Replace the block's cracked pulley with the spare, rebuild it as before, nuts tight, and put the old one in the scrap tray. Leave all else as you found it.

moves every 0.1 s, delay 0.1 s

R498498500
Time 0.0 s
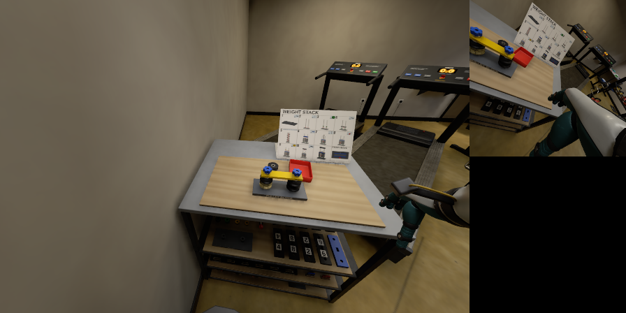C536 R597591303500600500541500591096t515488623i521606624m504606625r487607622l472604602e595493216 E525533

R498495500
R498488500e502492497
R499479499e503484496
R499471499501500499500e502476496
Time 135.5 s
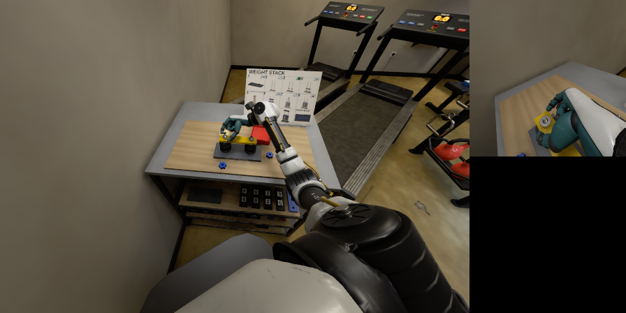C551 R490623383441571460444500583030t515516624i515578625m506543570r490541562l478539557e555610308 E472549

R500498499r500500502
R500495499r500500502l501499503
R500491499l501500502
R499485498
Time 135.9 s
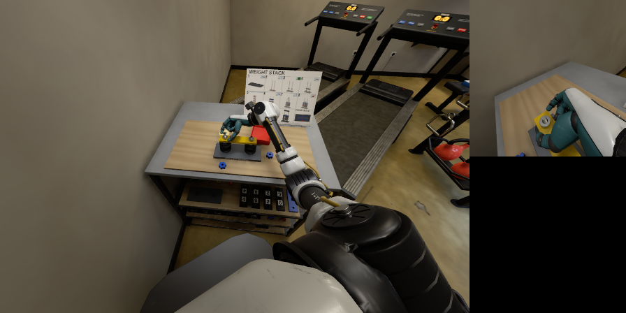C551 R490623384441571460444500583031t515515624i515578625m506543574r490540565l478539559e555609308 E472549

R500481498501500499500
R506476497503503494500
R514473495505506489500
R526474493506508486500
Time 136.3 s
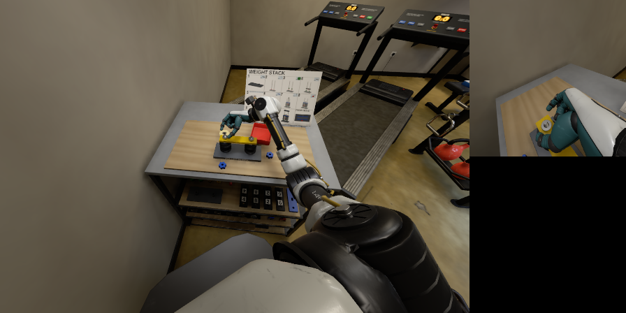C551 R492615383444574464446501584030t515515624i515578625m506543574r490540566l479539559e558608308 E472549

R535478492506508485500
R543485492506508484500
R544491492506507485500
R544498492506507485500
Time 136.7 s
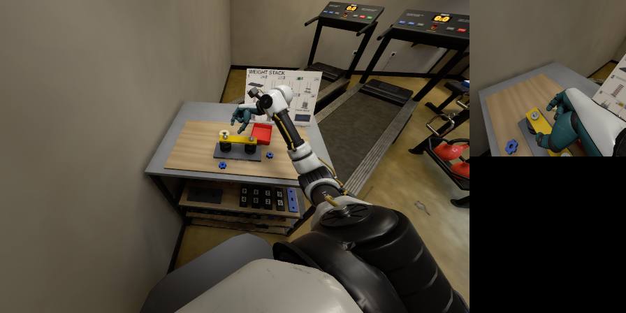C551 R507609381457587476457504590030t515515624i515578625m506543574r490540566l479539559e571604306 E472549

R543503491506507485500
R542508492506508485500
R541512492506508485500
R538518493506508485500
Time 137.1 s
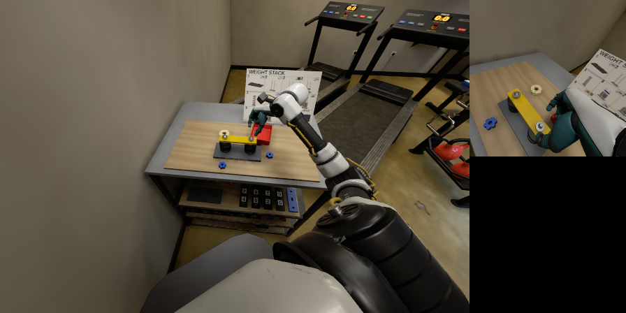C551 R525612379474596488467504594030t515515624i515578625m506543574r490540566l479539559e589595299 E472549

R535523493506507484500
R530528494506507484500
R525533495506507485500
R518535496504505491500
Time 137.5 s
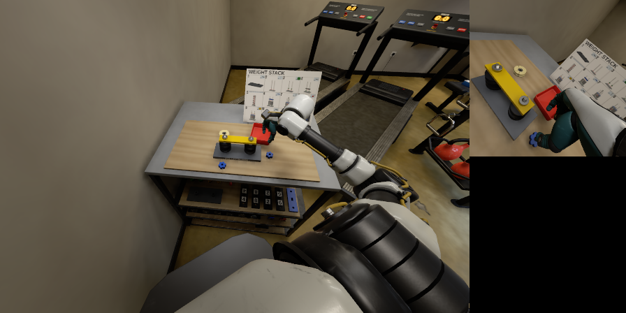C551 R539622377495600498478501598031t515515624i515578625m506543574r490540566l479539559e596594292 E472549

R513535497
R508529499
R503522499
R499512499
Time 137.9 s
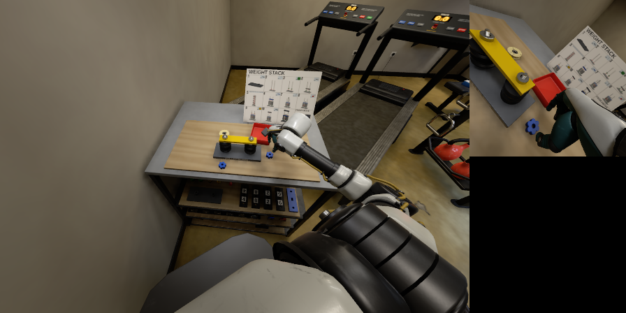C551 R545635377500600500481500598031t515515624i515578625m506543574r490540566l479539559e595600286 E472549

hold
R499499500
hold
hold
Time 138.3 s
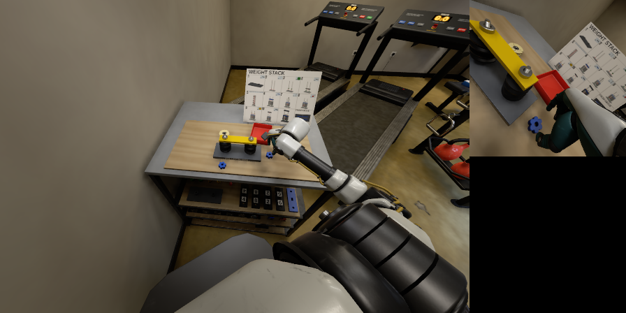C551 R545637377500600500481500598031t515515624i515578625m506543574r490540566l479539559e594601286 E472549

hold
hold
R498499500
hold
R498499500
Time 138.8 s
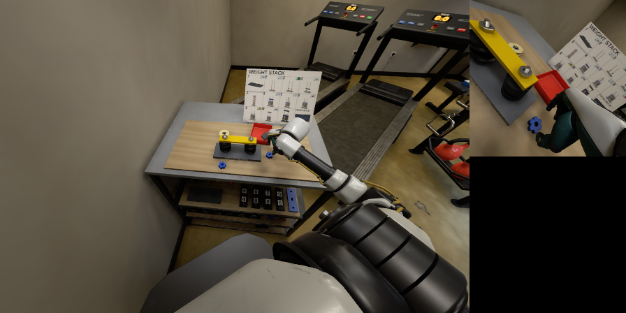C551 R545637377500600500481500598031t515515624i515578625m506543574r490540566l479539559e594601286 E472549

hold
hold
hold
R499510499
R499522499
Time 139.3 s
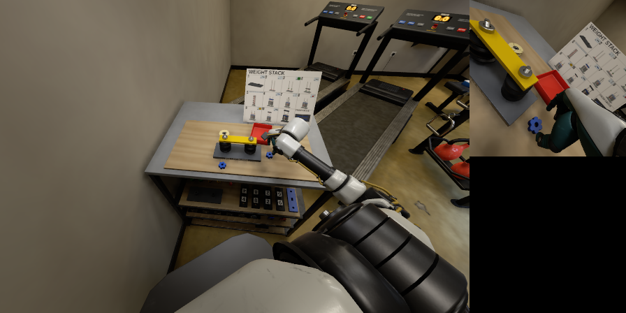C551 R545638377500600500481500598031t515515624i515578625m506543574r490540566l479539559e593602285 E472549

R499528499
R499524499500501499500
R499514499
hold
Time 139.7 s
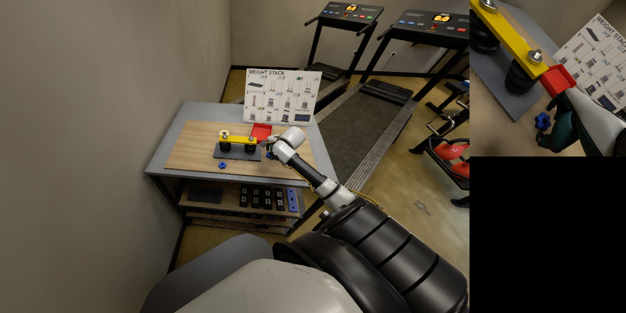C551 R545648376500600500482500598031t515515624i515578625m506543574r490540566l479539559e587610282 E472549

hold
hold
Rt500512500i500488500
hold
Rt500511500i500488500
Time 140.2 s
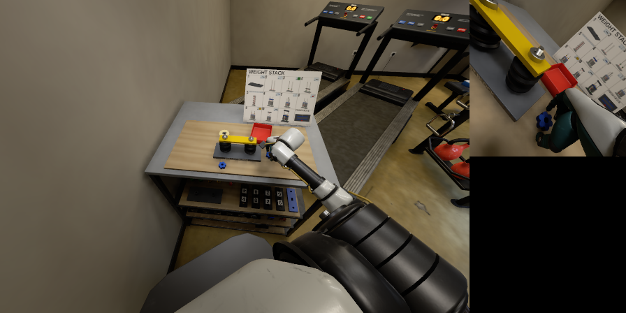C551 R545649377501600500482500598022t515520624i515572625m506543574r490540566l479539559e587610282 E472549

Rt500508500i500495500
Rt500501499i500496499
Rt501507498i501491497m500500498r500500498l500500498
Rt501512496i502485495m500500497r500500497
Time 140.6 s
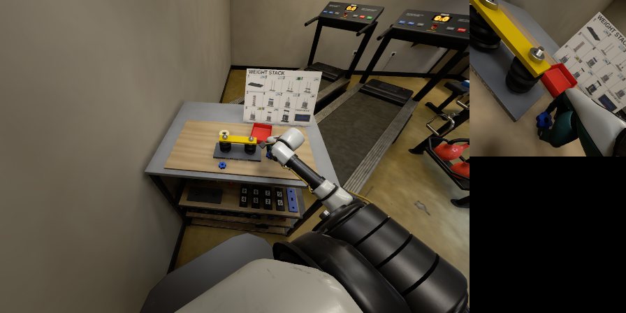C551 R545648377501600500482500598016t515524624i515567625m506543574r490540565l479539559e587610282 E472549

Ri502487496m500500497l501500497
Rt501515497i502487497m500500497r500500497
Rm500500497r500500497l501501498
R499492500500498500500t501512498i501489498m500500497l501500498
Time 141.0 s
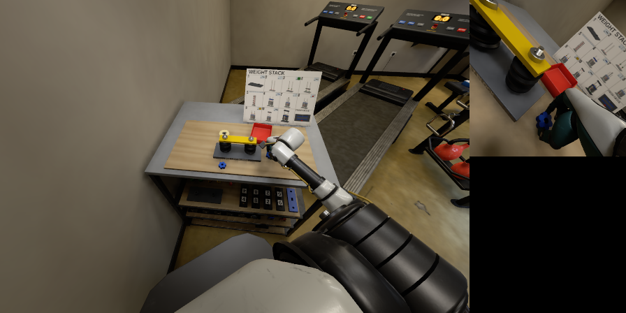C551 R545648377501600500482500598015t515525624i516567625m507543570r490540562l479540556e587610282 E472549

R499481500500496500500t501509498i501491498m500500497r500500497l500500498
R496467500500493500500m500500497l500500498
R491457500500489500500m500500497r500501497l500500498
R484450502500486500500i501489497m500500497l500501498
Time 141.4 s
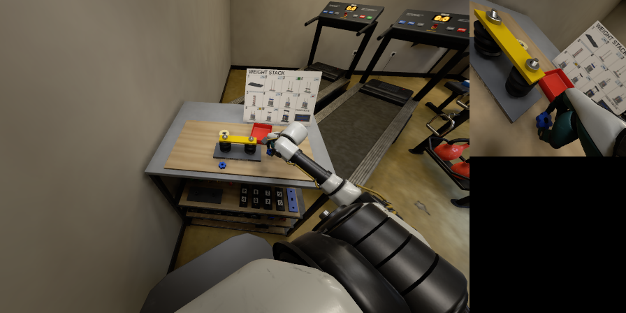C551 R543638377500600500473500596015t515525624i515567626m507543566r490540559l479540553e594601286 E472549

R478449503500484500500
R472453503499484500500
R466457504499484500500t500508498i501492498m500501499r500501499l500501499
R461466505500485501500t500506499i501495499
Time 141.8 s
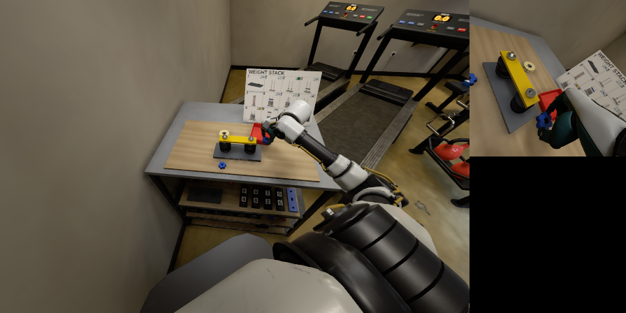C551 R534619378501600500453500588016t515525624i515566625m507544564r490541557l478541552e589598296 E472549

R459476506500486500500m500501500r500502500
R466490504500488500500m500500501l501500501
R476503502500491500500
R489509500500495500500
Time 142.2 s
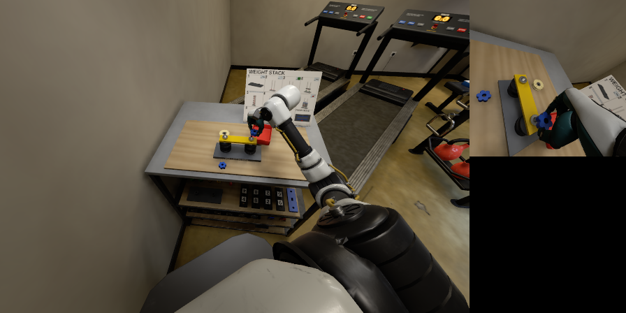C551 R521615380500600500438500579016t515524624i515567625m507544564r490543557l478541552e571608302 E472549

hold
R500500499
hold
hold
